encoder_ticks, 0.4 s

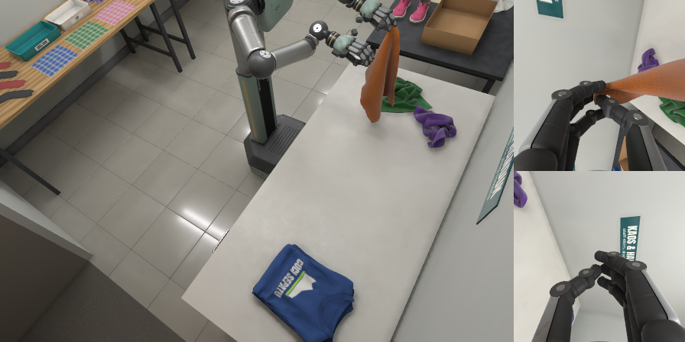R joints 93 48 -117 132 55 -87 56, 619 -178 1333, 97 -11 -24, 23 -4 97, 0, tips 0 -5 144, 23 3 146, 0 8 148, -23 2 146. L joints 46 30 -53 128 2 -88 55, 618 63 1326, 93 -7 -36, -36 3 -93, 1, tips 0 4 143, 23 0 143, 0 -15 149, -23 8 141. Torso joints 934. Base. Camera 939 -1230 2266, -39 38 -84, 83 54 -14
3106,2590,713,3554,2678,1053,2680,0,0,-5,144,23,3,146,0,8,148,-23,2,146,2566,2384,1447,3510,2071,1047,2671,1,0,4,143,23,0,143,0,-15,149,-23,8,141,934,0,0,2048

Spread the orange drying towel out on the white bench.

3101,2596,717,3556,2682,1058,2673,0,0,-4,144,23,3,146,0,4,146,-23,3,146,2573,2382,1440,3507,2069,1043,2677,0,0,-15,131,23,3,141,0,8,140,-23,8,141,934,0,-14,2048
